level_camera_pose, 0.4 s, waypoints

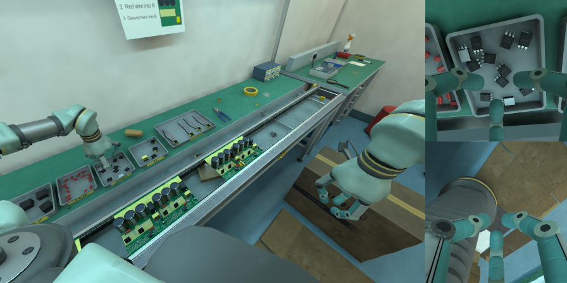R 308 391 187, 0 100 0, 80 0 -61, 17, tips 0 -17 146, 14 8 147, -14 8 147. L -445 541 442, -9 99 6, 47 -1 88, 35, tips 0 30 133, 21 -12 133, -20 -11 132. Base. Head 22 42. Camera 671, 1 69 72, 100 -1 0
R577598297500600500580500439017t500500500i500500500m500500500 L389635361491599506547499588035t500500500i500500500m500500500 B500500500 E500500

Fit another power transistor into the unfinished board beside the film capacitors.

L391637359496600502559501581027t500491499i498501500m501501500
